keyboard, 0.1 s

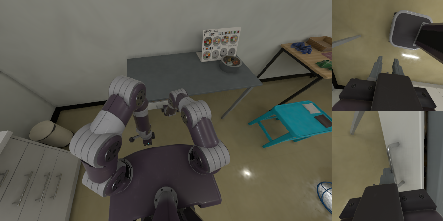R -15 880 566, -22 76 61, -10 -64 76, 0. L -116 757 224, -1 100 -1, 18 -1 -98, 30. Base. Head -10 58. Camera 1588, 0 85 53, 100 0 0

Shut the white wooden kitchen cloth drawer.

R> w2
